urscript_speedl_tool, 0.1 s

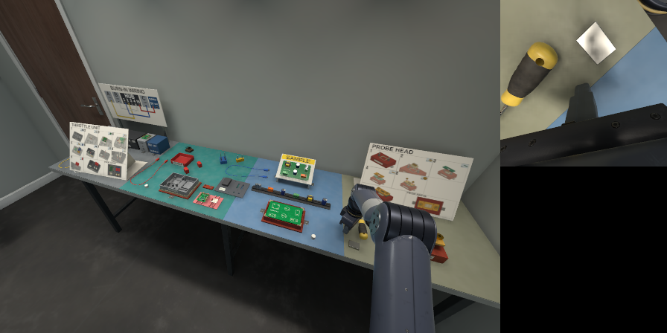R 424 744 527, 1 100 0, -77 0 -64, 0. Base. Head 30 37. Camera 760, 0 60 80, 100 0 0

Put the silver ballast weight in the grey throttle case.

speedl(in_tool([0.044, 0.023, -0.092, -0.01, 0.01, 0.85]), a=5)
rq_move(162)
set_base([0.000, 0.000, 0.00])
set_head([0.00, 0.00])
